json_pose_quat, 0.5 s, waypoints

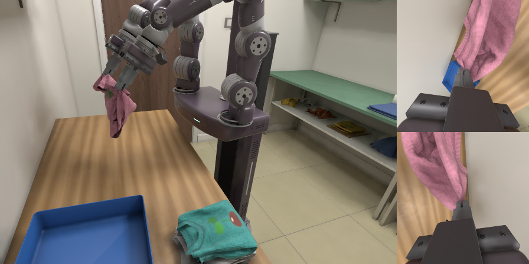R 434 -85 1114, 58 4 -81, 81 -5 58, 3. L 437 95 1114, 59 -3 -81, -80 -7 -59, 3. Base. Camera 606 799 1326, -48 -75 -45, -86 51 5
{"right": {"position": [0.434, -0.085, 1.114], "rotation": [0.195, 0.687, 0.659, 0.236], "gripper": 0.003}, "left": {"position": [0.437, 0.095, 1.114], "rotation": [0.203, -0.691, 0.652, -0.237], "gripper": 0.003}, "base": [0.000, 0.000, 0.000]}

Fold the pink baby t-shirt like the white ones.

{"right": {"position": [0.414, -0.091, 1.135], "rotation": [0.220, 0.664, 0.672, 0.242]}, "left": {"position": [0.415, 0.089, 1.134], "rotation": [0.221, -0.662, 0.672, -0.247], "gripper": 0.005}}
